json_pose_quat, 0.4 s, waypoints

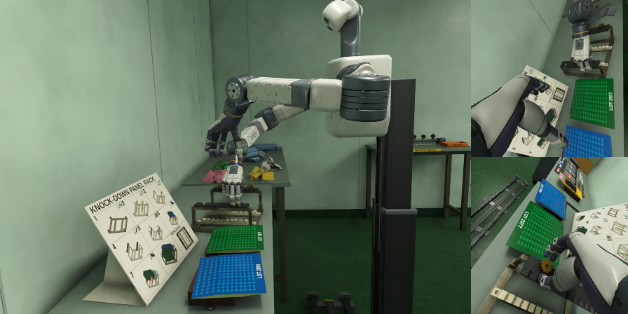R 481 35 951, 0 -1 -100, 13 99 -1, 33, tips 15 23 124, 24 71 126, 6 71 126, -10 40 66, -21 39 59. L 476 294 1174, 0 0 -100, -64 77 0, 96, tips 15 12 123, 21 -106 124, 4 -106 125, -13 -107 122, -28 -104 102. Base. Camera 357 1312 1336, 10 -98 -16, -99 -9 -5
{"right": {"position": [0.481, 0.035, 0.951], "rotation": [0.000, -0.063, -0.998, 0.003], "gripper": 0.033, "thumb": [0.015, 0.023, 0.124], "index": [0.024, 0.071, 0.126], "middle": [0.006, 0.071, 0.126], "ring": [-0.010, 0.040, 0.066], "little": [-0.021, 0.039, 0.059]}, "left": {"position": [0.476, 0.294, 1.174], "rotation": [0.000, 0.340, -0.940, 0.002], "gripper": 0.096, "thumb": [0.015, 0.012, 0.123], "index": [0.021, -0.106, 0.124], "middle": [0.004, -0.106, 0.125], "ring": [-0.013, -0.107, 0.122], "little": [-0.028, -0.104, 0.102]}, "base": [0.000, 0.000, 0.000]}

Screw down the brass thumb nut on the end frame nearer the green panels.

{"right": {"position": [0.481, 0.036, 0.951], "rotation": [0.002, 0.280, -0.960, 0.004], "index": [0.024, 0.070, 0.126], "ring": [-0.010, 0.040, 0.065]}, "left": {"position": [0.477, 0.294, 1.174]}}
